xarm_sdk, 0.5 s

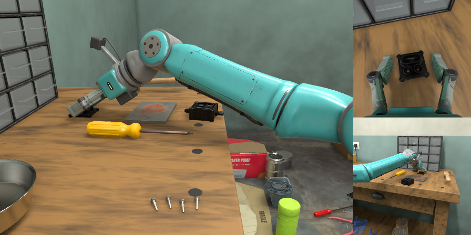R 1098 -437 21, 83 -17 -53, -20 -98 0, 68. Camera 822 209 230, 9 -93 -34, -100 -9 -3
arm.set_servo_cartesian([1098.4, -437.1, 21.3, -179.7, -57.8, -11.8])
arm.set_gripper_position(603)

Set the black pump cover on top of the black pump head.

arm.set_servo_cartesian([1098.5, -437.5, 16.9, -179.7, -57.8, -11.8])
arm.set_gripper_position(249)
